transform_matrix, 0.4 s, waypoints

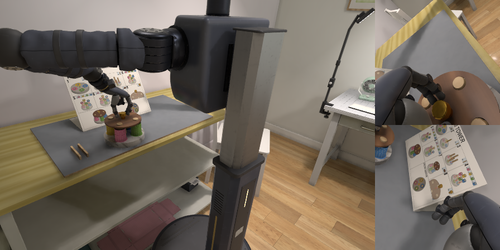R 494 -197 248, 0 0 -100, 52 86 0, 54, tips 15 12 125, 24 81 125, 7 82 126, -10 40 66, -22 40 59. L 383 190 133, 0 0 -100, -15 99 0, 33, tips 15 -23 125, 24 -70 126, 7 -71 125, -10 -41 66, -21 -39 59. Base. Camera -491 569 550, 67 -59 -45, -64 -77 4
right matrix: -0.856 0.517 0.002 0.494 0.517 0.856 -0.002 -0.197 -0.002 -0.001 -1.000 0.248; gripper: 0.054; thumb: 0.015 0.012 0.125; index: 0.024 0.081 0.125; middle: 0.007 0.082 0.126; ring: -0.010 0.040 0.066; little: -0.022 0.040 0.059
left matrix: -0.989 -0.146 0.003 0.383 -0.146 0.989 0.004 0.190 -0.004 0.003 -1.000 0.133; gripper: 0.033; thumb: 0.015 -0.023 0.125; index: 0.024 -0.070 0.126; middle: 0.007 -0.071 0.125; ring: -0.010 -0.041 0.066; little: -0.021 -0.039 0.059
base: 0.000 0.000 0.000

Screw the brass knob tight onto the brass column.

right matrix: -0.856 0.517 0.002 0.495 0.517 0.856 -0.002 -0.197 -0.003 -0.001 -1.000 0.248; index: 0.024 0.080 0.125; middle: 0.007 0.081 0.126; little: -0.021 0.040 0.059
left matrix: -0.780 -0.625 -0.001 0.382 -0.625 0.780 -0.001 0.189 0.001 -0.001 -1.000 0.132; gripper: 0.032; thumb: 0.015 -0.024 0.125; index: 0.024 -0.069 0.126; little: -0.022 -0.039 0.059
